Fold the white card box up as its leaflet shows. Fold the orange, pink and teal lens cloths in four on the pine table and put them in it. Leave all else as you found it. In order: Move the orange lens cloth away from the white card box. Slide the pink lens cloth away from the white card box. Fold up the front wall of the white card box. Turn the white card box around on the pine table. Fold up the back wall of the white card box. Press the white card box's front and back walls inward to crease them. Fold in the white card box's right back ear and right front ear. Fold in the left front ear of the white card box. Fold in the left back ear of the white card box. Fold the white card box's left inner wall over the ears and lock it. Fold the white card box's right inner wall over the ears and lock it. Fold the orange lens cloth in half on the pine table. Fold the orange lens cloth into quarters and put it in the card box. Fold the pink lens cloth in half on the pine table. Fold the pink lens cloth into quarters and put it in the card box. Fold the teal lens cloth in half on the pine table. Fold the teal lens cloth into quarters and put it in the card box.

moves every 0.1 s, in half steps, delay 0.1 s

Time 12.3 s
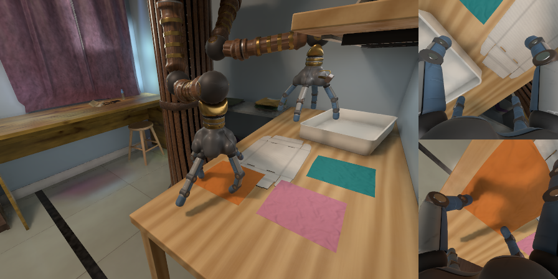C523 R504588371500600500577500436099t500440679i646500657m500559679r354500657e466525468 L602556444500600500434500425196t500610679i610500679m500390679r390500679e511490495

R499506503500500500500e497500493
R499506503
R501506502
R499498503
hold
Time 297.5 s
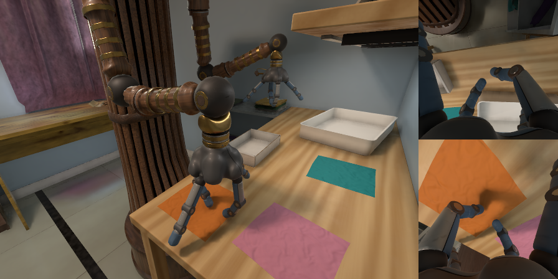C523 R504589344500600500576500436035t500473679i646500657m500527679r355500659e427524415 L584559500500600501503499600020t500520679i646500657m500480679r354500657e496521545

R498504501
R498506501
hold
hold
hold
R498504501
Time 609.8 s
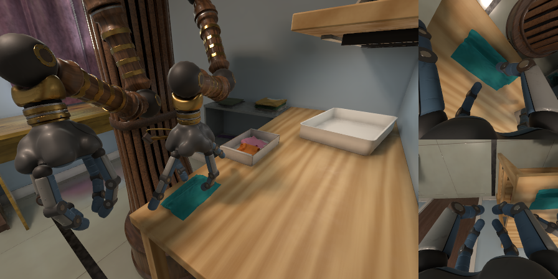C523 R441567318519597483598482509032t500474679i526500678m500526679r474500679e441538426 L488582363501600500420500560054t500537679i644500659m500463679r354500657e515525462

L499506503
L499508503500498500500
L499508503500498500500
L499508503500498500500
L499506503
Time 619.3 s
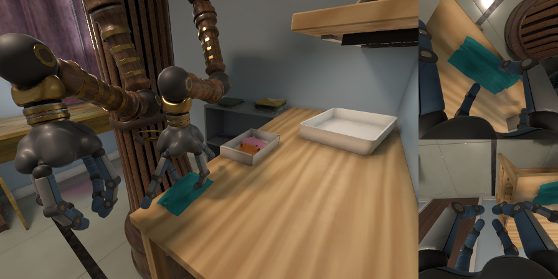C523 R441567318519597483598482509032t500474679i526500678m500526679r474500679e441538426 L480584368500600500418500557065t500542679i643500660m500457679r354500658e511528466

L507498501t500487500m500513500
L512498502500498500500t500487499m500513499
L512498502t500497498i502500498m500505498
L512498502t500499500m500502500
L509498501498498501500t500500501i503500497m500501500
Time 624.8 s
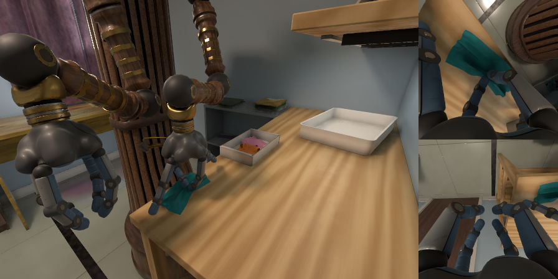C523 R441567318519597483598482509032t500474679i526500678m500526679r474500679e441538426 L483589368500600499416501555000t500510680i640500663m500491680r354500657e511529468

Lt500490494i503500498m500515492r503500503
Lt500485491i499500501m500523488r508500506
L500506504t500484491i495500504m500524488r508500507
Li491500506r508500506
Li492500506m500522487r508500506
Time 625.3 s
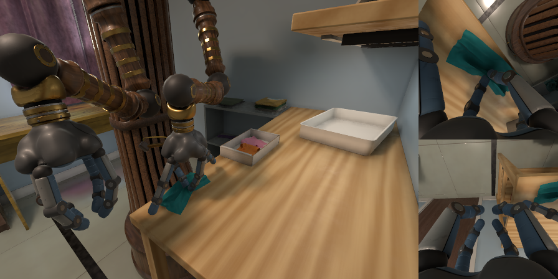C523 R441567318519597483598482509032t500474679i526500678m500526679r474500679e441538426 L483589368500600499416501555000t500511681i638500665m500493681r361500663e511529468

Li493500505r508500506
L501498502i492500505r508500505
Li495500503r508500505
L503498501500502500500i497500502
L506492499i496500502r506500504
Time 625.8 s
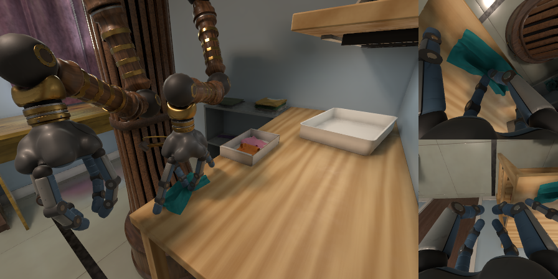C523 R441567318519597483598482509032t500474679i526500678m500526679r474500679e441538426 L483589367500600500417500555000t500512681i626500672m500493681r373500672e511529468

L509488496502502499500i496500502r506500503
L511490495502504499500i498500501r504500502
L512494493i497500501r501500500
L513494490r502500501
L513494490498502501500i497500501r503500501
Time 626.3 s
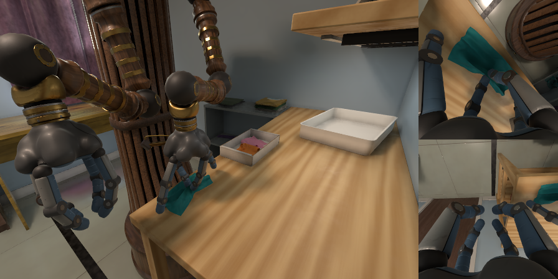C523 R441567318519597483598482509032t500474679i526500678m500526679r474500679e441538426 L486587365500600501418500557000t500512681i622500675m500493681r379500675e512527465

L515496489i496500502
L517498488499502498500i496500502r503500501
L518498486i496500502r503500501
L520496485497502499500
L520496485497504499500
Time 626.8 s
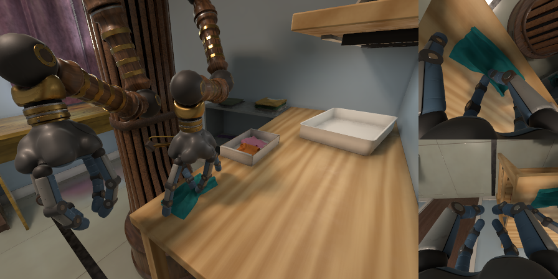C523 R441567318519597483598482509032t500474679i526500678m500526679r474500679e441538426 L490586361501600500419501559000t500512681i617500677m500493681r384500677e514525462

L521498484
L521498484499502498500
L523496483499502498500
L521496482
L521496482497504499500
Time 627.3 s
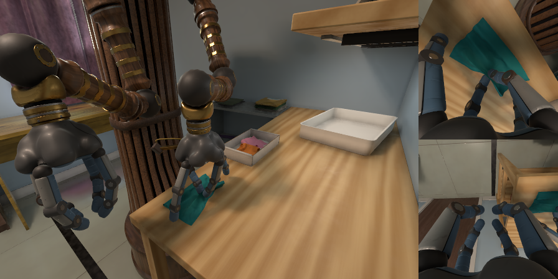C523 R441567318519597483598482509032t500474679i526500678m500526679r474500679e441538426 L496586356502600499421502561000t500512681i616500677m500493681r384500677e517522458

L521496482
L523496483499502498500
L523496483499502498500
L524494481497504497500
L524494481
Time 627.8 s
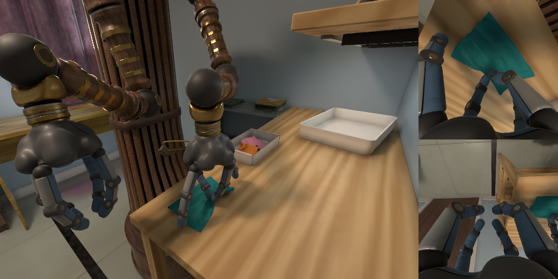C523 R441567318519597483598482509032t500474679i526500678m500526679r474500679e441538426 L502585350503600498422504563000t500512681i616500677m500493681r384500677e519519454

L526492480497502497500
L526490480497502497500
L523490482497504497500
L520492485497504497500
L516490487497502497500e512486488
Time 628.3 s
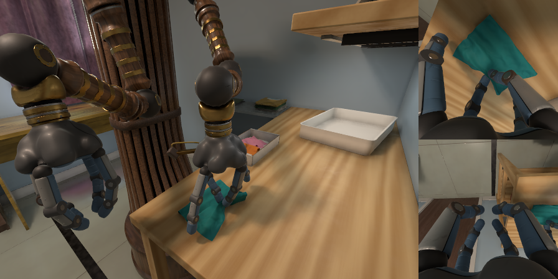C523 R441567318519597483598482509032t500474679i526500678m500526679r474500679e441538426 L509584344506600495425507565000t500512681i616500677m500493681r384500677e521516450

L512490493496502495500
L507490497496502495500
L502488499496502495500
L500486500495500493500
L501486502495500493500
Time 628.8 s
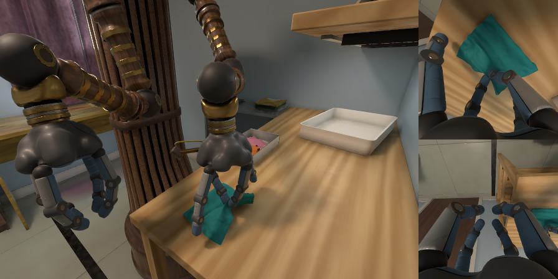C523 R441567318519597483598482509032t500474679i526500678m500526679r474500679e441538426 L511581341510599492426513566000t500512681i616500677m500493681r384500677e522515450

L502486504495500493500
L501484502493500494500
L501484502495500493500
L499484503496500495500
L499484503496500495500
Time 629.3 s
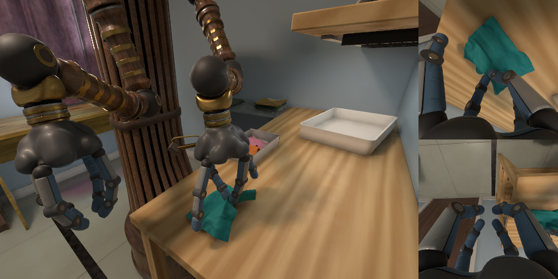C523 R441567318519597483598482509032t500474679i526500678m500526679r474500679e441538426 L512577341515598487427520565000t500512681i616500677m500493681r384500677e522517453

L499486503496500495500
L499488503
L499492503499500498500
hold
hold
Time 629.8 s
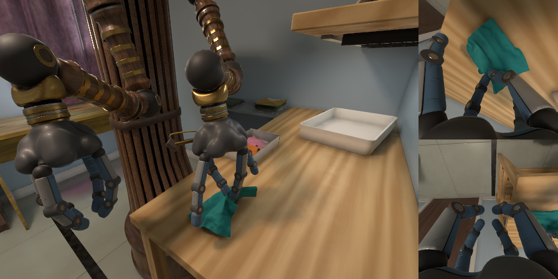C523 R441567318519597483598482509032t500474679i526500678m500526679r474500679e441538426 L512575341518597485428523565000t500511681i616500677m500493681r384500677e522517453

hold
hold
hold
hold
hold
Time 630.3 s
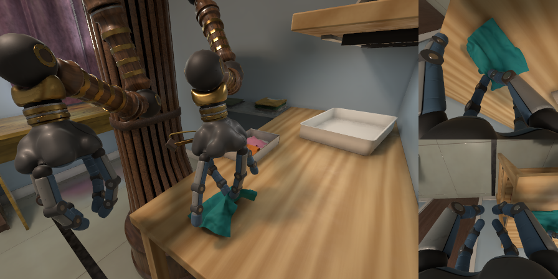C523 R441567318519597483598482509032t500474679i526500678m500526679r474500679e441538426 L512575341518597485428523565000t500511681i616500677m500493681r384500677e522517453

hold
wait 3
L504498500
L509500496
L510500493501500502500
L512500493
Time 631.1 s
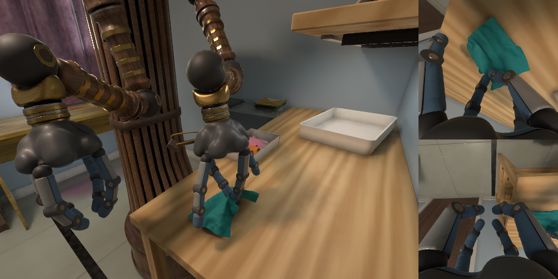C523 R441567318519597483598482509032t500474679i526500678m500526679r474500679e441538426 L513575340517597485427523565000t500511681i616500677m500493681r384500677e523516452

L515500494
L515500494499500503500
L514502492
L516504491501500502500
L515504489501500502500
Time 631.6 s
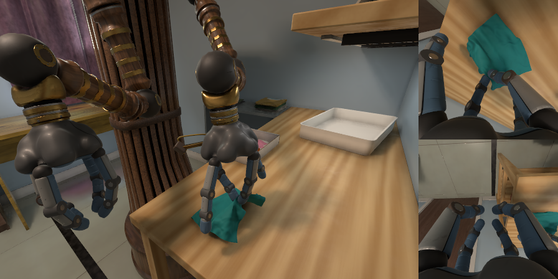C523 R441567318519597483598482509032t500474679i526500678m500526679r474500679e441538426 L517576337516598486427521565000t500511681i616500677m500493681r384500677e524514450

L517502488501500502500
L517502488502500504500
L518504490
L518506490501500502500
L517506488
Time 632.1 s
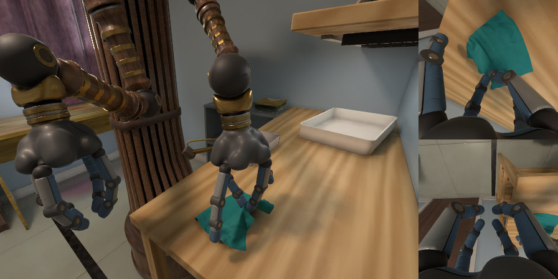C523 R441567318519597483598482509032t500474679i526500678m500526679r474500679e441538426 L522578333513598487427518565000t500512681i616500677m500493681r384500677e525511446

L517506488501500502500
L517506488
L518506490
L518508490501500502500
L516508491
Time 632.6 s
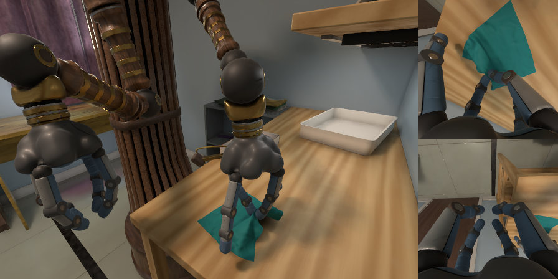C523 R441567318519597483598482509032t500474679i526500678m500526679r474500679e441538426 L526581329512599489426517566000t500512681i616500677m500493681r384500677e525507442

L516508491501500502500
L514510492
L512508493
L513508494500500500500
L513506494
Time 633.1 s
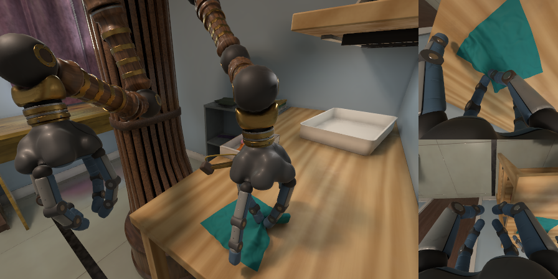C523 R441567318519597483598482509032t500474679i526500678m500526679r474500679e441538426 L530584326511599490426515566000t500512681i616500677m500493681r384500677e525503438

L511508495
L509508496501500502500
L507506497
L506504498
L504502500
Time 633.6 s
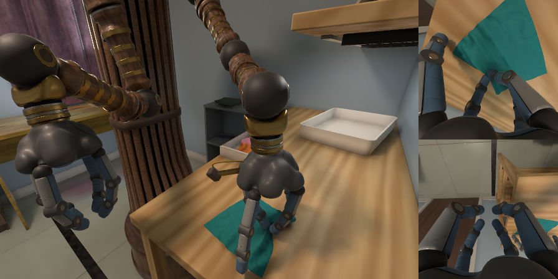C523 R441567318519597483598482509032t500474679i526500678m500526679r474500679e441538426 L533586324510599491426514566000t500512681i616500677m500493681r384500677e524500435

hold
hold
L500498504
hold
L500500504501500502500
L499502503503502503500
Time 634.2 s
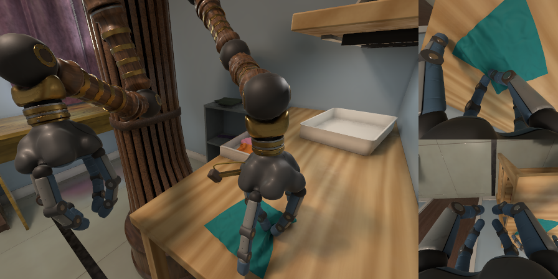C523 R441567318519597483598482509032t500474679i526500678m500526679r474500679e441538426 L533586324510599491426513566000t500512681i616500677m500493681r384500677e524499434

L501502502504502505500
L501502502505502507500
L501502502505502507500
L499502503505504507500
L500500504504504505500
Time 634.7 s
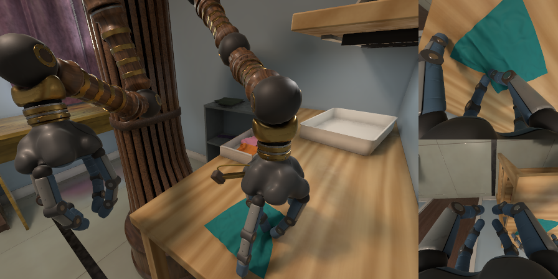C523 R441567318519597483598482509032t500474679i526500678m500526679r474500679e441538426 L533588324504600496427506568000t500512681i616500677m500493681r384500677e523494429

L498502505503502503500
hold
L500496504501500502500
hold
hold
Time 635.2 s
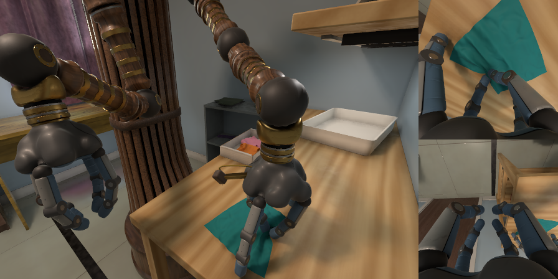C523 R441567318519597483598482509032t500474679i526500678m500526679r474500679e441538426 L533588324502600498428503569000t500512681i616500677m500493681r384500677e522491427

L500498504
hold
L500500504
L500502504
L500504504
L500506504
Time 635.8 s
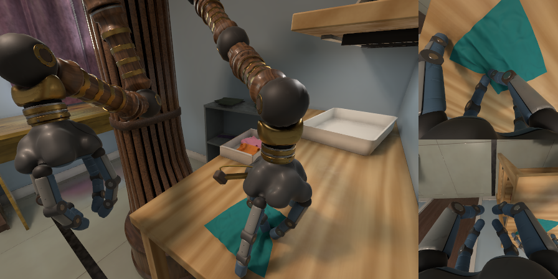C523 R441567318519597483598482509032t500474679i526500678m500526679r474500679e441538426 L533589324502600498428503569000t500512681i616500677m500493681r384500677e521490427

hold
hold
L502504504t500485491i502500498m500518488r497500499
L503504501t500498495i514500492m500503494r486500493
L504504500t500515500i517500491m500485498r479500487
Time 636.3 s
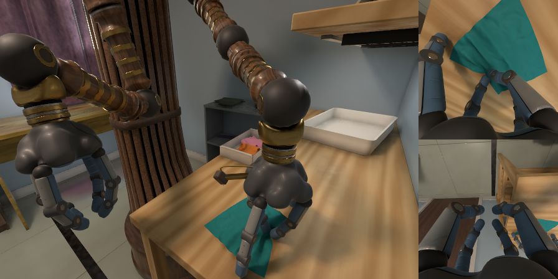C523 R441567318519597483598482509032t500474679i526500678m500526679r474500679e441538426 L533589324502600498428503569000t500511680i619500675m500492680r380500675e521489425

L504504500t500517500i523500486m500479499r476500484
L504500500t500518500i518500487m500478500r482500487
L502500504t500514501m500488501r489500491
L503500503t500511501i506500495
L504500500r498500498
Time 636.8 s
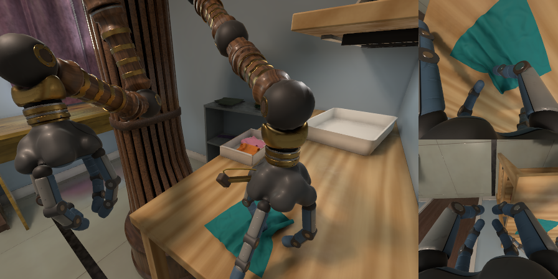C523 R441567318519597483598482509032t500474679i526500678m500526679r474500679e441538426 L535589323502600498428503569037t500529677i642500661m500472679r355500658e519486423

L503500501t500506502
L503500503i503500497
L505500502t500503502
L505502502t500501502
Lt500499502i504500497
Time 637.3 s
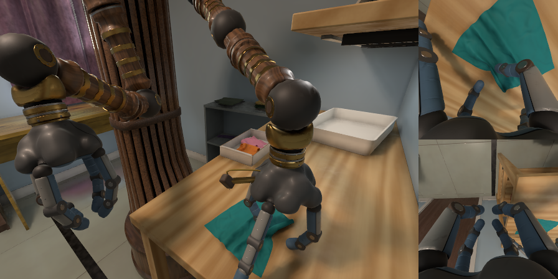C523 R441567318519597483598482509032t500474679i526500678m500526679r474500679e441538426 L536589321502600498428503569042t500533679i643500660m500472679r354500657e516478418

Lt500498502
Lt500498501i502500498
Lt500498501i501500499
Lt500498500
hold
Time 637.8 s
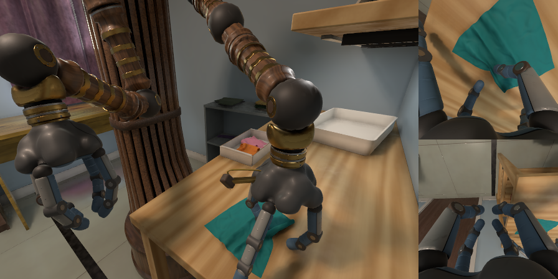C523 R441567318519597483598482509032t500474679i526500678m500526679r474500679e441538426 L536589321501600498428502569037t500528679i646500657m500472679r354500657e515477417

hold
hold
L504494505496500495500
L502490506494500492500
L497488512492500491500
L492478512491502489500
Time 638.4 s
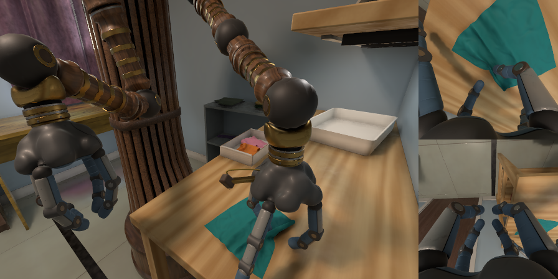C523 R441567318519597483598482509032t500474679i526500678m500526679r474500679e441538426 L536588321506600495428508569037t500528679i646500657m500472679r354500657e522490426

L493474520493506488500
L496468526493512490500t500500499e532544549
L500470535494514492500
L504472540494516492500
L505480541497518493500
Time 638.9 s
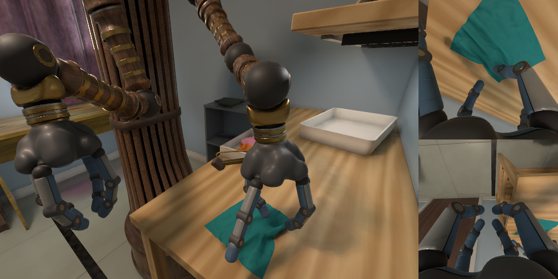C523 R441567318519597483598482509032t500474679i526500678m500526679r474500679e441538426 L536580328515598487437520575037t500528679i646500657m500472679r354500657e530505442

L506488539501520493500
L507494536505520496500
L506496534504520498500
L506496534504522500500
L509496535506524499500
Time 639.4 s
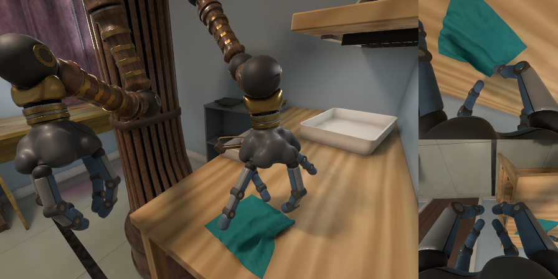C523 R441567318519597483598482509032t500474679i526500678m500526679r474500679e441538426 L538578337515598485454520586037t500528679i646500657m500472679r354500657e534511452

L509496535506522499500
L506496534506522498500
L506496534506522498500
L508498534506522499500
L509498531504522500500
